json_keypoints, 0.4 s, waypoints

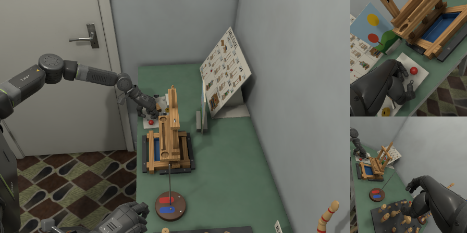R 372 -313 310, 38 18 -91, 82 38 42, 46, tips 15 16 124, 24 77 125, 6 77 125, -10 40 66, -21 39 59. L 619 310 15, 0 0 -100, -82 58 0, 11, tips 17 -28 106, 17 -66 108, 7 -43 74, -10 -40 66, -22 -39 60. Base. Camera 337 -659 1021, 28 65 -71, 91 -40 0
{"right": {"points": [326.2, -334.0, 419.2, 345.1, -325.6, 296.4, 399.4, -300.2, 324.3], "thumb": [14.6, 16.2, 124.4], "index": [23.8, 77.2, 125.3], "middle": [6.5, 77.4, 125.3], "ring": [-9.6, 40.5, 66.1], "little": [-21.4, 39.3, 59.4]}, "left": {"points": [619.3, 310.3, 135.3, 606.3, 319.1, 15.3, 631.8, 301.1, 15.3], "thumb": [17.5, -28.4, 106.2], "index": [17.5, -65.7, 107.7], "middle": [6.5, -43.4, 74.0], "ring": [-9.6, -40.5, 66.0], "little": [-21.6, -39.2, 59.9]}, "base": [0.0, 0.0, 0.000]}

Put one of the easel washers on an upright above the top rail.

{"right": {"points": [326.1, -334.0, 419.3, 345.2, -325.5, 296.6, 399.2, -300.2, 324.4], "thumb": [14.7, 16.1, 124.4], "index": [23.8, 77.4, 125.3], "middle": [6.4, 77.4, 125.3], "little": [-21.2, 39.4, 59.4]}, "left": {"points": [617.2, 309.8, 119.8, 605.0, 318.8, -0.2, 630.3, 301.0, -0.1], "thumb": [17.4, -28.2, 106.2], "index": [17.4, -65.7, 107.7], "middle": [6.5, -43.4, 74.1], "ring": [-9.6, -40.5, 66.1], "little": [-21.5, -39.2, 60.0]}}
